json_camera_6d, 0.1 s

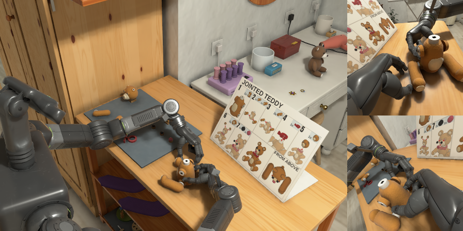R 67 216 1348, -81 7 59, 45 -56 69, 34, tips 23 6 124, 17 64 124, 6 45 63, -10 43 56, -22 42 51. L 55 180 1429, -12 98 15, -92 -16 35, 37, tips 14 -24 123, 21 -79 125, 6 -73 124, -10 -41 63, -21 -39 57. Base. Camera 1028, -1 -80 -61
{"right": {"position": [0.067, 0.216, 1.348], "rotation": [-0.380, -0.824, -0.420, 0.453, -0.561, 0.693], "gripper": 0.034, "thumb": [0.023, 0.006, 0.124], "index": [0.017, 0.064, 0.124], "middle": [0.006, 0.045, 0.063], "ring": [-0.010, 0.043, 0.056], "little": [-0.022, 0.042, 0.051]}, "left": {"position": [0.055, 0.180, 1.429], "rotation": [-0.372, 0.092, -0.924, -0.921, -0.163, 0.355], "gripper": 0.037, "thumb": [0.014, -0.024, 0.123], "index": [0.021, -0.079, 0.125], "middle": [0.006, -0.073, 0.124], "ring": [-0.010, -0.041, 0.063], "little": [-0.021, -0.039, 0.057]}, "base": [0.000, 0.000, 0.000]}

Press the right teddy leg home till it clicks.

{"right": {"position": [0.067, 0.216, 1.350], "rotation": [-0.381, -0.822, -0.423, 0.459, -0.565, 0.685], "gripper": 0.019, "thumb": [0.021, 0.060, 0.108], "index": [0.021, 0.031, 0.107], "middle": [0.006, 0.045, 0.063], "ring": [-0.010, 0.043, 0.056], "little": [-0.021, 0.041, 0.051]}, "left": {"position": [0.055, 0.181, 1.427], "rotation": [-0.387, 0.086, -0.918, -0.913, -0.173, 0.369], "gripper": 0.025, "thumb": [0.016, -0.031, 0.122], "index": [0.023, -0.071, 0.125], "middle": [0.006, -0.071, 0.124], "ring": [-0.010, -0.041, 0.061], "little": [-0.020, -0.039, 0.055]}, "base": [0.000, 0.000, 0.000]}
